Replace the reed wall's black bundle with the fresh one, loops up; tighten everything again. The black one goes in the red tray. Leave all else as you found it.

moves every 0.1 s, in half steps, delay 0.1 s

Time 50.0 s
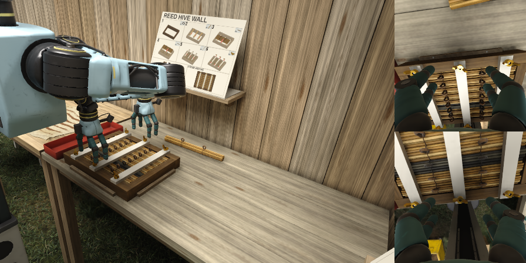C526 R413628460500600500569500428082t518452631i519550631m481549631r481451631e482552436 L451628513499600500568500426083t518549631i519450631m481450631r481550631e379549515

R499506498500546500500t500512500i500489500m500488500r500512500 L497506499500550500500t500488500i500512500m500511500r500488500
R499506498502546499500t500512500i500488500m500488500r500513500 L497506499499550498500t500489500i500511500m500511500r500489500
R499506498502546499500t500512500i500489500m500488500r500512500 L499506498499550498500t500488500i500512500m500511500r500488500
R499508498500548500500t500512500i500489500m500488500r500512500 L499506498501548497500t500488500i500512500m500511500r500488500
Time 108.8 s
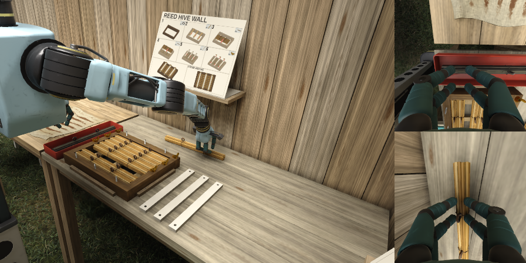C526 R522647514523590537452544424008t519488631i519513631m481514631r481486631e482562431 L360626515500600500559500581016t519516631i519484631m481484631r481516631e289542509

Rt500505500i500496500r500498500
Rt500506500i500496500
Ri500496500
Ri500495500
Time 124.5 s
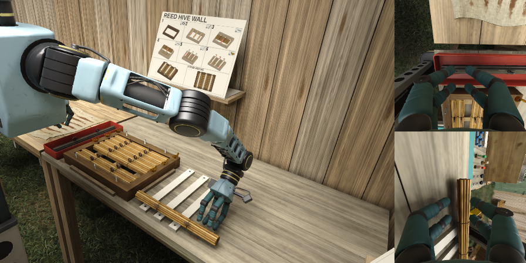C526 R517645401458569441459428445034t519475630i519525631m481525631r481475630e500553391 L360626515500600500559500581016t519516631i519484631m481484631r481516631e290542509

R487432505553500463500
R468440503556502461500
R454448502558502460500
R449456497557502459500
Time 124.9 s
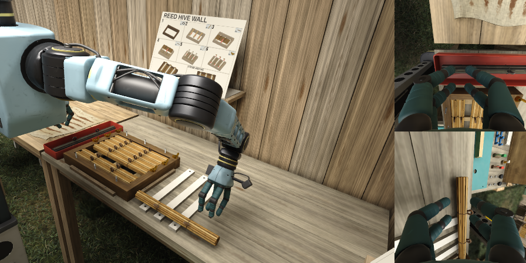C526 R516634402476591465447458427034t519475630i519525631m481525631r481475630e496541362 L360626515500600500559500581016t519516631i519484631m481484631r481516631e290542509

R451470485554500460500
R459484474549500465500t500500501r500500501
R472494476534500478500
hold
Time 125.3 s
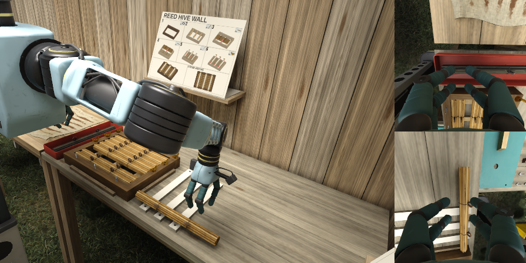C526 R508630400498600495441495419034t519475631i519525631m481525631r481475631e480540339 L360626515500600500559500581016t519516631i519484631m481484631r481516631e290542509

hold
hold
hold
hold
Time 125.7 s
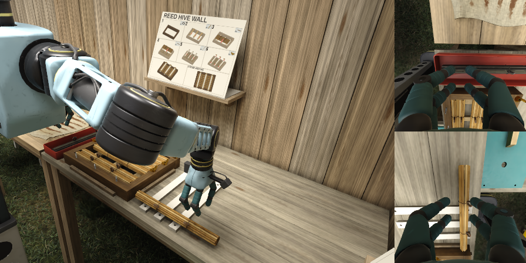C526 R508630400500600500441500419034t519475631i519525631m481525631r481475631e478540338 L360626515500600500559500581016t519516631i519484631m481484631r481516631e290542509

hold
hold
hold
hold
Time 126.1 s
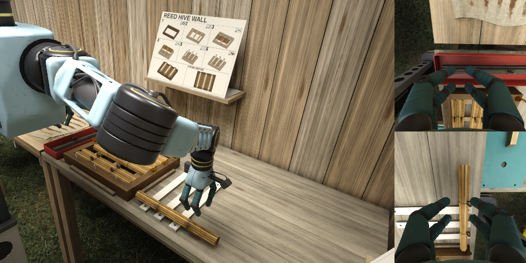C526 R508630400500600500441500419034t519475631i519525631m481525631r481475631e478540338 L360626515500600500559500581016t519516631i519484631m481484631r481516631e290542509

R494514492t500495500i500505500m500505500r500495500
R487530484
R484550479
R484560479
R490562485
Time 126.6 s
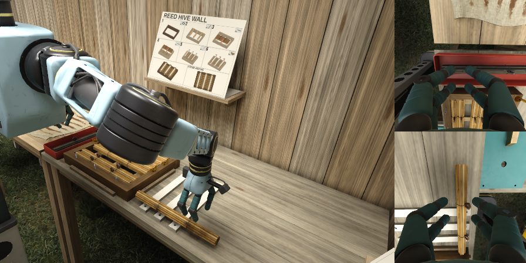C526 R506635397500600500441500419043t519470631i519529631m481530631r481471631e479540339 L360626515500600500559500581016t519516631i519484631m481484631r481516631e290542509

R493558490
R496546497
R498532501e523498522
R503518505e519496519
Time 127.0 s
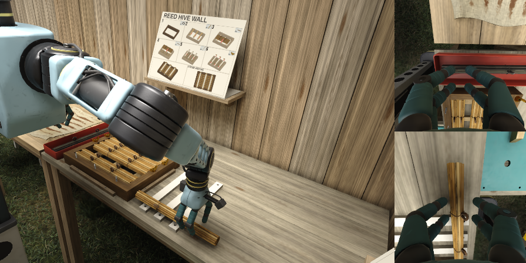C526 R505645396500600500441500419044t519470631i519530631m481530631r481470631e483540343 L360626515500600500559500581016t519516631i519484631m481484631r481516631e290542509

R505508509
R508502511
R509498513
R509492513
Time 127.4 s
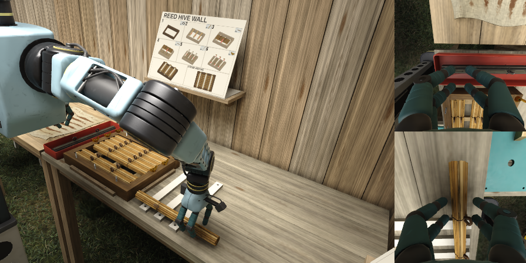C526 R506647398500600500441500419044t519470631i519530631m481530631r481470631e485540346 L360626515500600500559500581016t519516631i519484631m481484631r481516631e290542509

R509488513
R509484513
R510484515
R510486515
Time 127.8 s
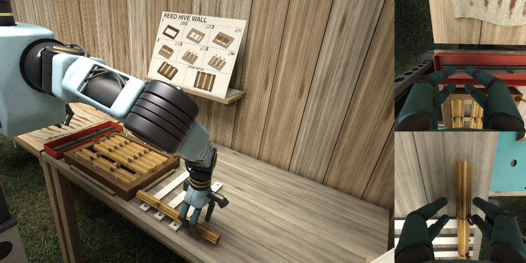C526 R508645400500600500441500419044t519470631i519530631m481530631r481470631e486540346 L360626515500600500559500581016t519516631i519484631m481484631r481516631e290542509

R509490513
R506494508
hold
hold
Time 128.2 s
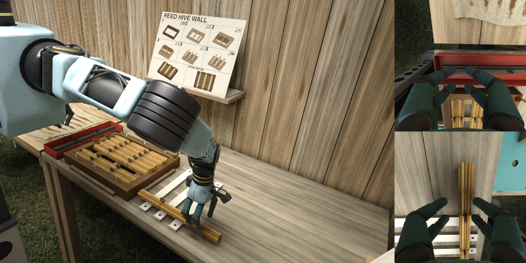C526 R510644402500600500441500419044t519470631i519530631m481530631r481470631e487541347 L360626515500600500559500581016t519516631i519484631m481484631r481516631e290542509

hold
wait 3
R496500497t500505500i500495500m500495500r500505500
R494500497
R492500493t500506500r500505500
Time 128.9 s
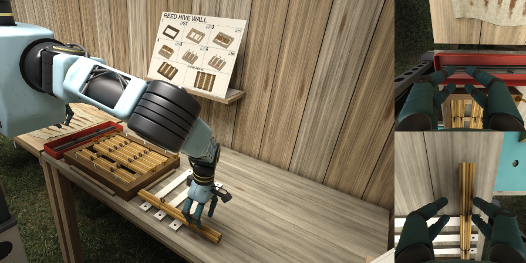C526 R510644402500600500441500419038t519473631i519527631m481527631r481473631e487540347 L360626515500600500559500581016t519516631i519484631m481484631r481516631e290542509

R490498489t500506500i500495500m500496500r500506500
R490498489t500506500i500495500m500496500r500506500
R490498489t500506500m500496500r500506500
R493500490t500506500i500495500m500496500r500506500
